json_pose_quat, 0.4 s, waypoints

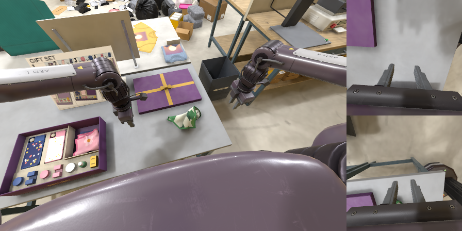R 419 -413 136, -1 0 -100, -100 1 1, 28. L 451 104 141, -1 1 -100, -100 0 1, 45. Base. Head -14 60. Camera 120 -18 693, 48 -12 -87, -24 -97 0
{"right": {"position": [0.419, -0.413, 0.136], "rotation": [0.001, 0.705, -0.709, -0.003], "gripper": 0.028}, "left": {"position": [0.451, 0.104, 0.141], "rotation": [0.000, -0.705, 0.709, 0.004], "gripper": 0.045}, "base": [0.000, 0.000, 0.000], "head": [-0.246, 1.048]}

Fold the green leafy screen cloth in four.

{"right": {"position": [0.419, -0.276, 0.129], "rotation": [-0.001, 0.705, -0.709, 0.003], "gripper": 0.032}, "left": {"position": [0.471, -0.025, 0.122], "rotation": [0.000, -0.710, 0.704, -0.001], "gripper": 0.049}}
